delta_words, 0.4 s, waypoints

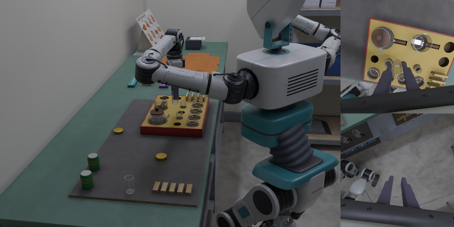R 511 619 1961, 0 100 0, 66 0 75, 24. L -1 649 1643, 0 100 -1, -18 1 98, 29. Base. Camera 802, -1 41 91, 100 3 0

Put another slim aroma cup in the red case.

R right 0 L right 26 down 43 away 25 tipaway 0 close 5 B500500500
